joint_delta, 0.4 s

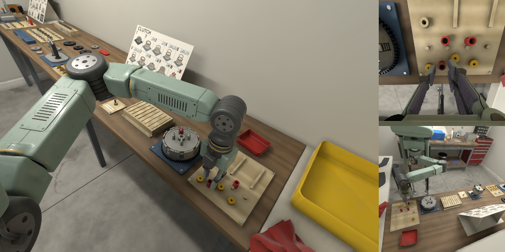R joints -49 101 87 114 79 88 -72, 668 -69 57, 0 0 -100, 12 -99 0, 27. Torso joints 618. Base. Camera 378 -246 547, 52 54 -66, 76 -64 8

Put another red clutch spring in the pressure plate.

R499490514505516488500485 B500500500
